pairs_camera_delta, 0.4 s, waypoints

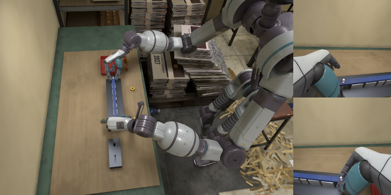R -200 -118 1379, -1 97 25, -100 1 -8, 2, tips 22 41 152, 24 71 155, 9 56 78. L -160 116 1205, -17 -1 98, 98 -14 17, 84, tips 21 14 152, 22 -127 154, 8 -54 92. Camera 1126, 6 -60 -80

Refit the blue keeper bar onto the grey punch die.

R: grip=+31 thumb thumb_x=-1 thumb_y=-32 thumb_z=+4 index index_x=-3 index_y=+34 index_z=+3 middle middle_x=+0 middle_y=-1 middle_z=+4 | L: position x=+0 y=+0 z=+0 thumb thumb_x=+0 thumb_y=+0 thumb_z=+0 index index_x=+0 index_y=-2 index_z=-1 middle middle_x=+0 middle_y=+0 middle_z=+0
